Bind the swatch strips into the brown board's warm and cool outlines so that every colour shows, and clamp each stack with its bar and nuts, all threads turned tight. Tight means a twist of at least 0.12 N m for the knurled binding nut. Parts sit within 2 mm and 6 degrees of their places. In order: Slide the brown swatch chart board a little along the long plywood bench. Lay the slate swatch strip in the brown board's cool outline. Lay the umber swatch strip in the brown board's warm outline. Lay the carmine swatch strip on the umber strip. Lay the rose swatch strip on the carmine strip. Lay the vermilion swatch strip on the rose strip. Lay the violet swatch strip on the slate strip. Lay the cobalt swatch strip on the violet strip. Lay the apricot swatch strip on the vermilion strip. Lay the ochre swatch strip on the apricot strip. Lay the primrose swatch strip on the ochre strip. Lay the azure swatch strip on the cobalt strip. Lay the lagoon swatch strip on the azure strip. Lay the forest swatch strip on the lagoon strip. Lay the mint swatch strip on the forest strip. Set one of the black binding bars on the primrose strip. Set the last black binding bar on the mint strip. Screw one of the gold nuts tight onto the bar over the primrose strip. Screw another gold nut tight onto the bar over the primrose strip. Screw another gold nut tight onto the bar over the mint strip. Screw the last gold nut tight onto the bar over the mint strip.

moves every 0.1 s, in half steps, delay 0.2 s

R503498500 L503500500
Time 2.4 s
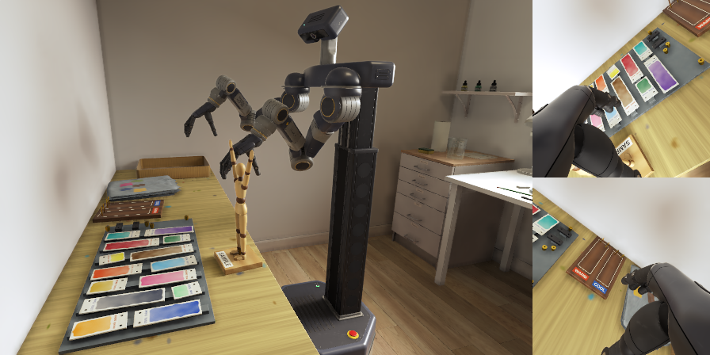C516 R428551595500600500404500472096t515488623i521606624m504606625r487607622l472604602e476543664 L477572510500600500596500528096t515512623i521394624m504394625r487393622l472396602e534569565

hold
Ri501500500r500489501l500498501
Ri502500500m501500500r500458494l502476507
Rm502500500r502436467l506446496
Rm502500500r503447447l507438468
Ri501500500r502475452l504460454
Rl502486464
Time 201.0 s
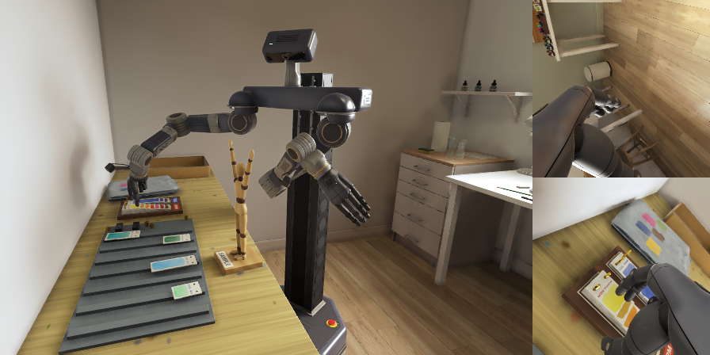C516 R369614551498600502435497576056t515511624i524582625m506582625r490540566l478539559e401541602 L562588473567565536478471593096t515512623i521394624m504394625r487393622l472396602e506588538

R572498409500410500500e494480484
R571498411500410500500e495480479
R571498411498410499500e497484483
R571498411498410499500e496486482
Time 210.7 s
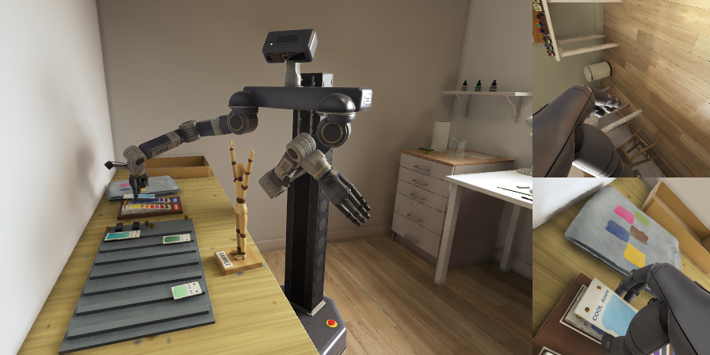C516 R354621587499600503467497594051t516513624i524580625m506580625r490541562l478540556e410552620 L562588473567565536478471593096t515512623i521394624m504394625r487393622l472396602e506589538

R502506501
R503506502
R503506502t500504500
R504508501
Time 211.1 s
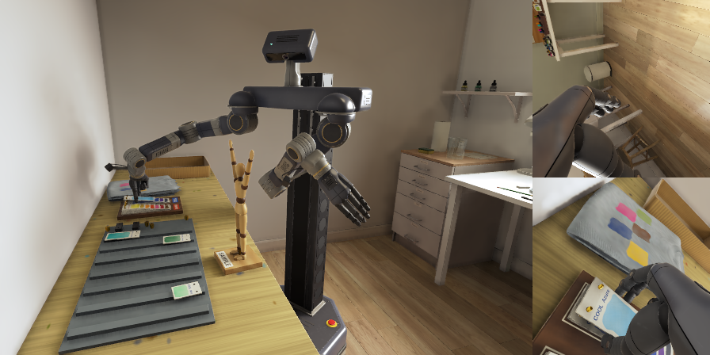C516 R354623588499600503467497594051t516513624i524580625m506580625r490541562l478540556e411553620 L562588473567565536478471593096t515512623i521394624m504394625r487393622l472396602e506589538

R503508500
R501508498t499503500m500499500
R501504498t500501500i500499500
R503502500500500500500t500499500i500501500m500501500
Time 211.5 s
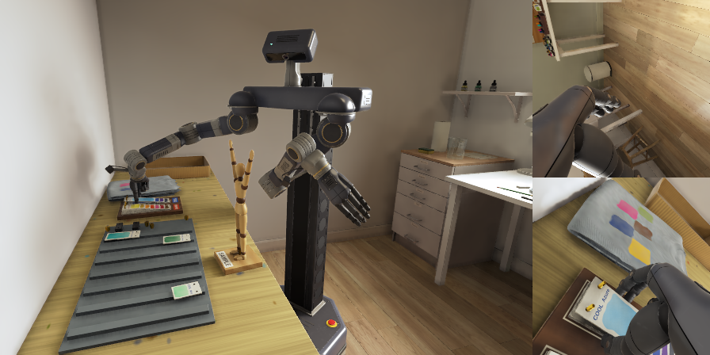C516 R354625587499600503467497594051t516513624i524579625m506579625r490541562l478540556e411554619 L562588473567565536478471593096t515512623i521394624m504394625r487393622l472396602e506589538

Rt501498500i500503500m500502500
Rt501496500i500504500m500504500
R502498501
Rt500498500i500503500m500503500r500500501l500500501
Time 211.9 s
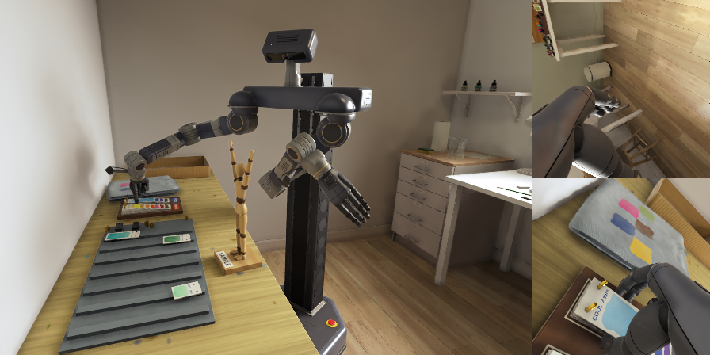C516 R354626587499600503467497594057t516511624i524582625m506582625r490541562l478540556e411555619 L562588473567565536478471593096t515512623i521394624m504394625r487393622l472396602e506589538

Rt499499500r500500502l500500502
Ri500501500r500499503
R502496501r500500502l500500502
Rr500500502
Rr500500502
Rl501500501
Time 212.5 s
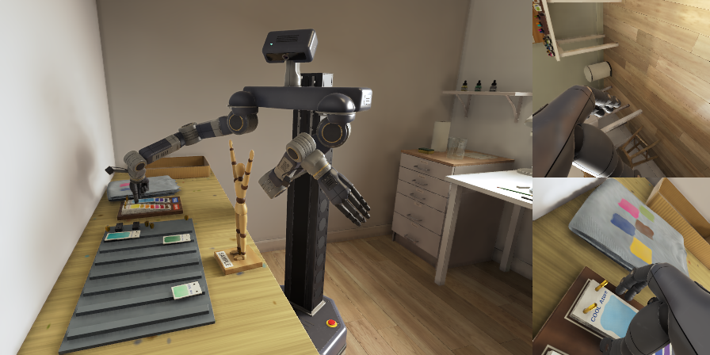C516 R353625587499600503467497594060t515509624i524584625m506584625r490540564l478539558e411555619 L562588473567565536478471593096t515512623i521394624m504394625r487393622l472396602e506589538

hold
hold
R503482500e496486499
R503464500t500501500
R505452496500498500500t500505500i500498500m500498500r500500499l500500499
